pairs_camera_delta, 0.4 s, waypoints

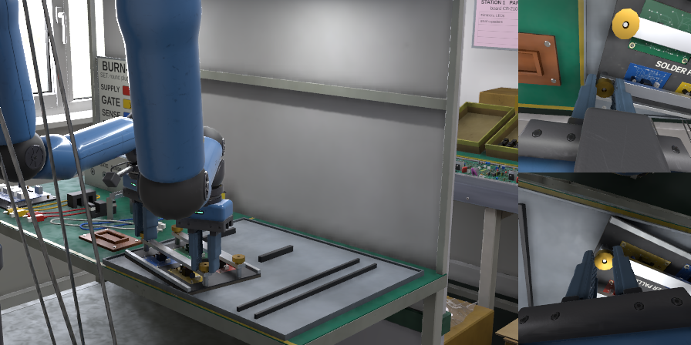R -100 170 1465, 0 97 24, -94 -8 32, 24. L -238 125 1649, 0 97 24, 65 18 -74, 24. Base. Camera 572, 0 -97 -24

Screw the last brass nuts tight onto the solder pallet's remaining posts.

R: position x=-1 y=+1 z=-1 rotation rx=-0.4 ry=+51.2 rz=+12.7 grip=-5 | L: position x=+0 y=+0 z=-1 rotation rx=+0.2 ry=+51.1 rz=+12.3 grip=-5 | base forward=+0 left=+0 turn_left=+0.0
